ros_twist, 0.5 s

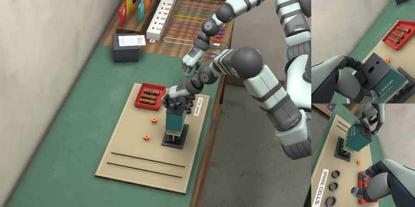R 464 -196 998, -1 0 -100, 58 81 0, 13, tips 12 22 104, 13 57 106, 6 37 62, -8 34 55. L 482 0 1011, 1 -1 -100, -100 -2 -1, 54, tips 13 -5 105, 20 -72 105, 5 -73 105, -8 -36 48. Base. Camera 265 1357 2236, 16 -73 -66, -97 -23 2

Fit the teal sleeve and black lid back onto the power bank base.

right_twist: {linear: {x: 0.000, y: 0.000, z: 0.000}, angular: {x: 0.00, y: 0.00, z: 0.00}}
right_gripper: {position: 0.012}
right_thumb: {thumb_x: 0.000, thumb_y: 0.000, thumb_z: 0.000}
right_index: {index_x: 0.000, index_y: 0.000, index_z: 0.000}
right_middle: {middle_x: 0.000, middle_y: 0.000, middle_z: 0.000}
right_ring: {ring_x: 0.000, ring_y: 0.000, ring_z: 0.000}
left_twist: {linear: {x: 0.001, y: 0.000, z: -0.025}, angular: {x: 0.00, y: 0.00, z: 0.00}}
left_gripper: {position: 0.040}
left_thumb: {thumb_x: 0.000, thumb_y: 0.000, thumb_z: 0.000}
left_index: {index_x: 0.000, index_y: 0.000, index_z: 0.000}
left_middle: {middle_x: 0.000, middle_y: 0.000, middle_z: 0.000}
left_ring: {ring_x: 0.000, ring_y: 0.000, ring_z: 0.000}
cmd_vel: {linear: {x: 0.000, y: 0.000}, angular: {z: 0.000}}
